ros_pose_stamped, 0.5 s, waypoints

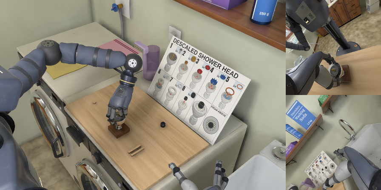R 457 -273 316, 50 86 -10, 86 -51 -7, 96, tips 15 -12 123, 21 106 124, 4 106 125, -13 107 122, -28 104 102. L 495 184 103, 1 -1 -100, 90 44 0, 53, tips 16 -13 124, 24 -81 126, 6 -81 125, -10 -43 56, -22 -42 51. Camera 88 -569 930, 44 63 -64, 82 -57 0
right_pose: {position: {x: 0.4572, y: -0.2731, z: 0.3155}, orientation: {x: -0.655, y: -0.347, z: -0.571, w: 0.353}}
right_gripper: {position: 0.0960}
right_thumb: {thumb_x: 0.0150, thumb_y: -0.0120, thumb_z: 0.1231}
right_index: {index_x: 0.0211, index_y: 0.1056, index_z: 0.1242}
right_middle: {middle_x: 0.0039, middle_y: 0.1063, middle_z: 0.1253}
right_ring: {ring_x: -0.0125, ring_y: 0.1067, ring_z: 0.1216}
right_little: {little_x: -0.0281, little_y: 0.1043, little_z: 0.1022}
left_pose: {position: {x: 0.4952, y: 0.1845, z: 0.1033}, orientation: {x: 0.527, y: 0.850, z: -0.002, w: 0.006}}
left_gripper: {position: 0.0534}
left_thumb: {thumb_x: 0.0158, thumb_y: -0.0127, thumb_z: 0.1241}
left_index: {index_x: 0.0236, index_y: -0.0807, index_z: 0.1256}
left_middle: {middle_x: 0.0064, middle_y: -0.0815, middle_z: 0.1254}
left_ring: {ring_x: -0.0098, ring_y: -0.0427, ring_z: 0.0555}
left_little: {little_x: -0.0222, little_y: -0.0421, little_z: 0.0511}

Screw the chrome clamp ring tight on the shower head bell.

right_pose: {position: {x: 0.4574, y: -0.2728, z: 0.3155}, orientation: {x: -0.654, y: -0.347, z: -0.571, w: 0.353}}
left_pose: {position: {x: 0.4963, y: 0.1844, z: 0.1034}, orientation: {x: 0.649, y: 0.760, z: -0.001, w: 0.002}}
left_gripper: {position: 0.0385}
left_thumb: {thumb_x: 0.0156, thumb_y: -0.0271, thumb_z: 0.1224}
left_index: {index_x: 0.0227, index_y: -0.0730, index_z: 0.1250}
left_middle: {middle_x: 0.0064, middle_y: -0.0726, middle_z: 0.1240}
left_ring: {ring_x: -0.0099, ring_y: -0.0420, ring_z: 0.0560}
left_little: {little_x: -0.0219, little_y: -0.0422, little_z: 0.0512}
